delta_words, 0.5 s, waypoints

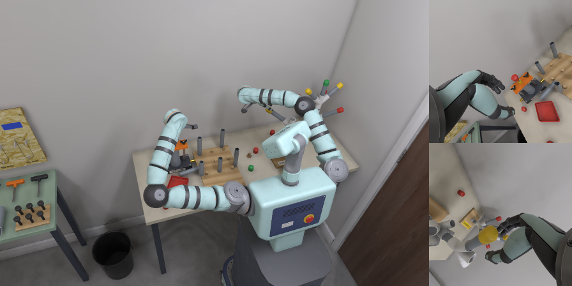R 333 1063 1300, 83 53 -19, 12 16 98, 46, tips 13 10 104, 20 68 105, 6 69 105. L -138 998 1003, 0 100 0, 31 0 -95, 41, tips 13 -12 105, 20 -66 105, 5 -66 105. Base. Camera 1417, 2 72 69, 100 -3 0

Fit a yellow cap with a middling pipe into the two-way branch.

R left 14 down 17 near 2 ccw 1 tipright 1 open 1t500500500i500500500m500500500 L right 0 tipaway 0 open 1t500500500 B500500500
